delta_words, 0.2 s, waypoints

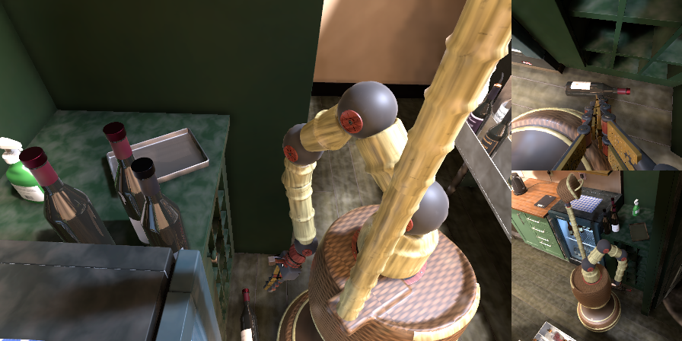R 52 1219 557, -42 90 -15, -22 6 97, 0. Camera 1545, 0 71 70, 100 1 0

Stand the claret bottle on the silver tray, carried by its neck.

R down 6
